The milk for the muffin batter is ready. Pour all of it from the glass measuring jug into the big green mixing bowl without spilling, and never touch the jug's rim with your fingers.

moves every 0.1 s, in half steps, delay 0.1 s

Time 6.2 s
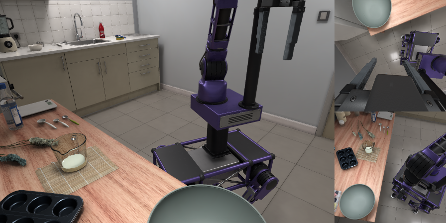C525 R564531387500600499463501593080e554485473

hold
R493504499
R484508497499500501500
R464516492499502504500
R443526489499502507500
R420536487496504510500
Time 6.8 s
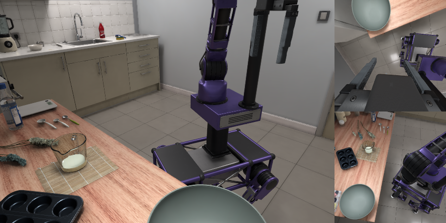C525 R558533386498600499464500593080e553485473

R406542488495504512460
R399544492494504513460
R395546494492506515460
R397542501492506515461
R395542502492506515500
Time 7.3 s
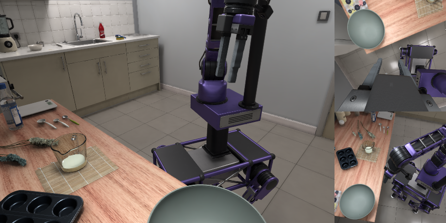C525 R532545384486599494468502595040e549484475

R396542508492506515500
R396542514492506515500
R396542517492506517500
R398540521492506517500
R398540526491506516500
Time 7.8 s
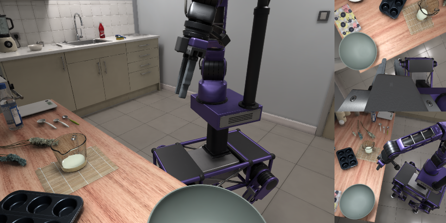C525 R504556387472595488473504596023e545484478

R401540532491506516500
R403540533490506518500
R406540536490506518500
R406540542491506516500
R407540546491506516500
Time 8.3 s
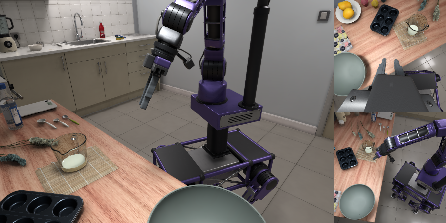C525 R480566395459589483477508597023e542483481

R409542550488506516500
R412542553488506516500
R415542555490506518500
R415542558490506518500
R428540553491504516500
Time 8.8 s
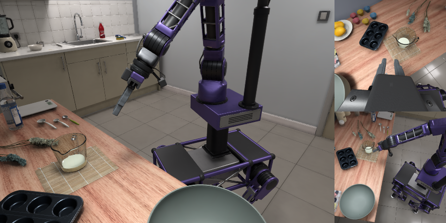C525 R453579410443579477481515597023e539483481

R441536547491504513500
R451532542492504512500
R455532540493504510500
R461530537495504509500
R464524537493504510500e546556393
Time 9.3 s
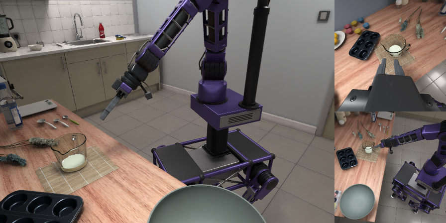C525 R439589422434570473482520596023e541487470

R459522539492504512500e528562401
R455530543492504515500e506574401
R450544552492504515500e488592397
R454546550492504515500
R465540541492504512500
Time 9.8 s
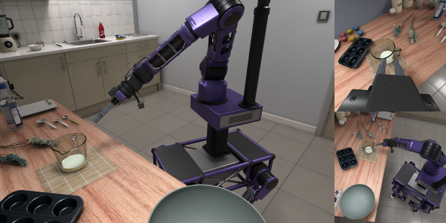C525 R427598433426561471483525595023e545506443

R477528528493504507500
R487520518496502504500
R495510509
hold
hold
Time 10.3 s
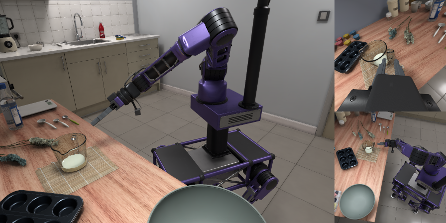C525 R423604439422555470483528595023e540518433

hold
hold
hold
R500502497
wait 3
R494508500
R484518499
R470532497e469540480
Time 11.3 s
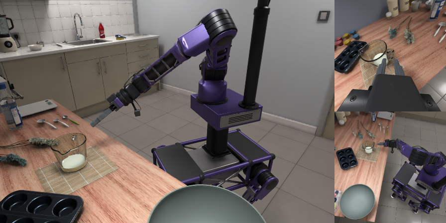C525 R422605438422555470483528595023e539519432

R457544496
R449550491
R446550489
R451544488e456550489
R457534488e467544492
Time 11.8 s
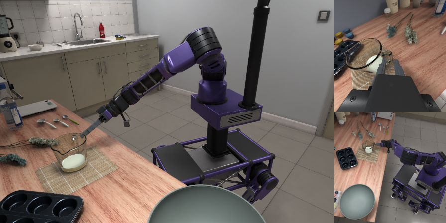C525 R410617436422555470483528595023e527531428

R465526488e474532496
R473520489
R483512492
R489508498
R494504500
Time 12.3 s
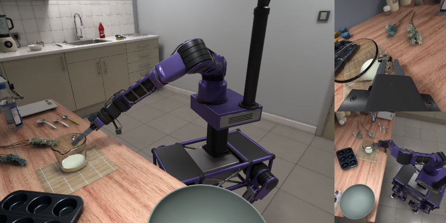C525 R402623433422555470483528595023e520539427

R499502499
hold
R500500500500500500477
hold
hold
hold
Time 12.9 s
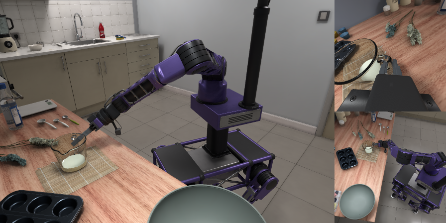C525 R401623434422555470483528595012e520540427

R500498497
hold
hold
hold
hold
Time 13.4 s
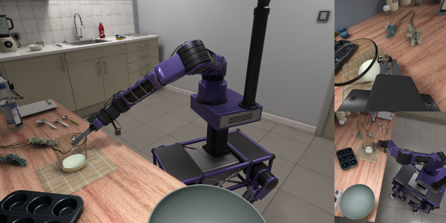C525 R401623433422556471483527595011e520540427

hold
R500496500
hold
hold
R501490501
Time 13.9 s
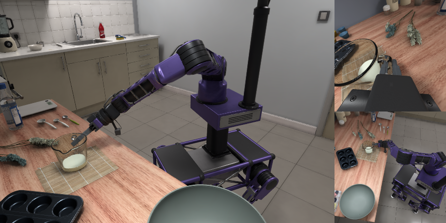C525 R401623433422556471483526595011e520540427

R503482500
R503468497
R505454494
R512436489496498502500e522450514
R522428482496496502500e533442517
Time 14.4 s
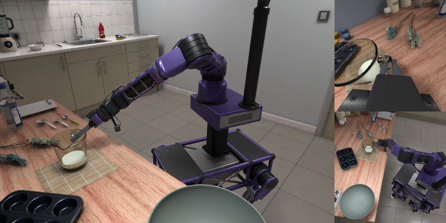C525 R402617433422556471483526595011e521534429

R535422470497494500500e545432522
R546418461500492500500
R557420452500490500500
R562428446501490501500
R568438440503488503500e569448531
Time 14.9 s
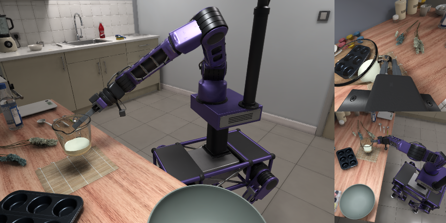C525 R412597425424556467477524594011e534515436

R573444437503486503500e569456531
R576452437506486503500e567460533
R579460434506486503500
R580470429506486503500
R582474431507486504500
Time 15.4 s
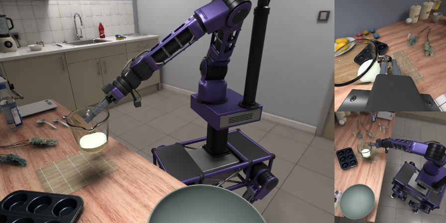C525 R432584408427557462465517592011e553503445

R583478429509486505500
R582482431509486505500
R583486429509486505500
R583488432509486505500
R584492431510486507500
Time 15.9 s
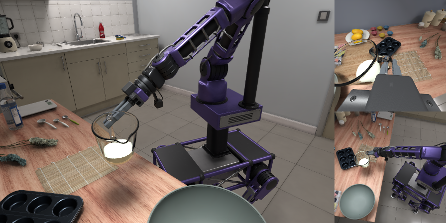C525 R454579389429557459453505588011e565498452

R582492431509486508500
R583494429509486508500e513498509
R582494431510486507500e502496510
R575492435510488507500e504500501
R572496441507488507500e510506495
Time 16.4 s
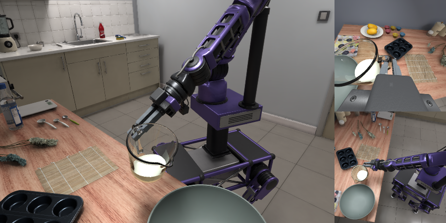C525 R476578371430557458443490581011e571498455

R559496453506490505500e510508492
R546498464504492504500e507508493
R530496476503494503500e505506494
R516496485e503504497
R510496492
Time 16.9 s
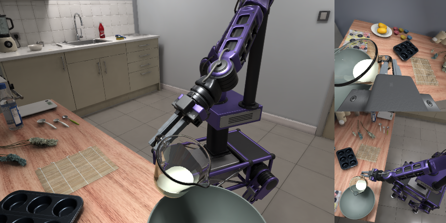C525 R490578359430556457437480575011e573499453

hold
hold
hold
hold
hold
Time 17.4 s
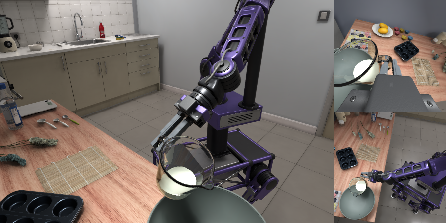C525 R492578358430556456437480575011e573500453

R501498499500500500500
R504502496503500503500
R508504491507500507500
R512506487512500511500
R515508484516500515500
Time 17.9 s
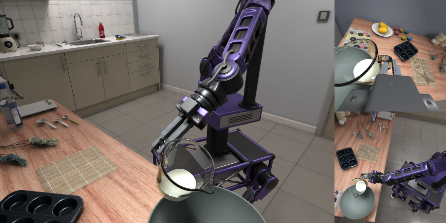C525 R492579357428556459438475574011e574501452

R516508482519500515500
R516508482519500515500
R513508485516500515500
R513508485515498513500
R512506487513498512500
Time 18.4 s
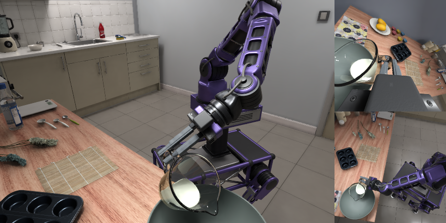C525 R496582353420551469444453568011e576508444

R509506490512500511500
R510506492510500509500
R507502493507500507500
R507500493507500507500
R507502493507500507500
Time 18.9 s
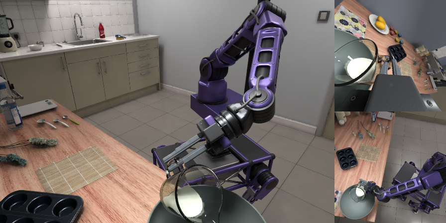C525 R499584350415546475449439561011e578514440

R505500494507500507500
R505500494507500507500
R505498494507500507500
R505500494507500507500
R505498494507498507500
